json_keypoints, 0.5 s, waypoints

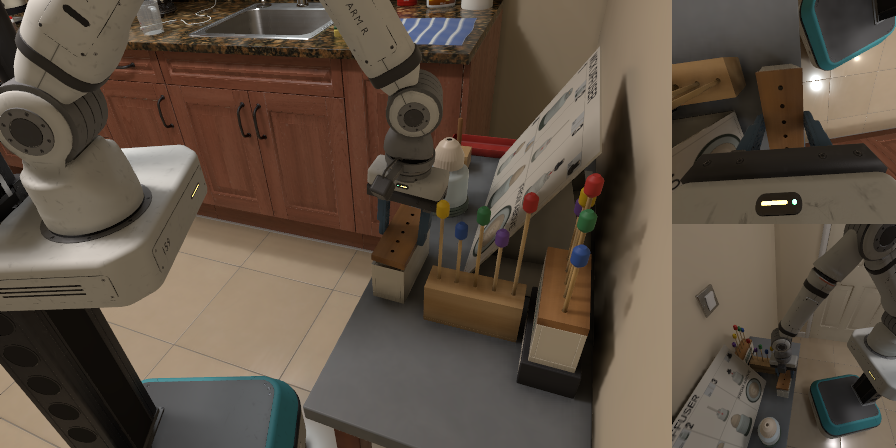R 534 19 875, -7 8 -99, -91 40 10, 54. Base. Camera 494 -582 1342, -9 80 -59, 99 4 -9
{"arm": {"points": [542.6, 9.5, 993.9, 567.6, 4.3, 871.0, 500.4, 33.6, 878.2]}, "base": [0.0, 0.0, 0.000]}

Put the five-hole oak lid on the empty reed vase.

{"arm": {"points": [532.8, 18.1, 986.4, 562.2, 5.8, 866.4, 503.8, 31.4, 866.4]}, "base": [0.3, 0.0, 0.000]}
